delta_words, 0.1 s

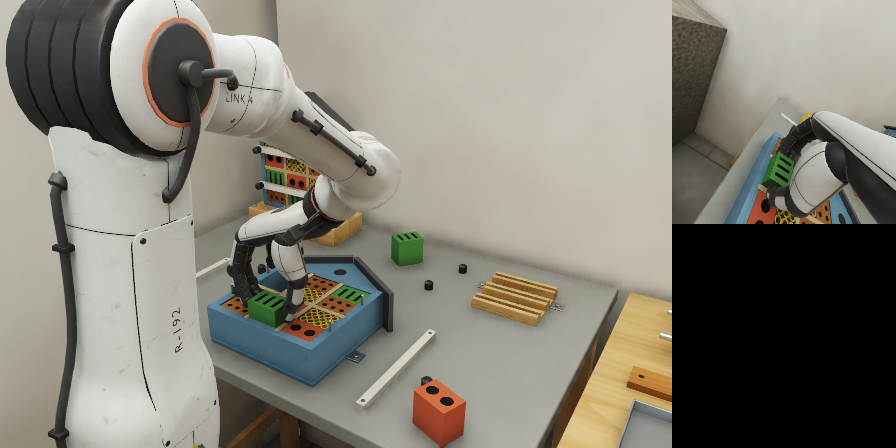R -114 467 788, -9 99 8, -80 -12 58, 51, tips 22 28 177, 33 101 178, 9 101 178, -15 61 79, -31 60 72. Base. Camera 1384, -1 39 92, 100 2 0

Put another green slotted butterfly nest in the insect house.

R right 1 down 4 tipaway 0 close 15t501515497i499492499m500494499r501500500l501499500 B500500500
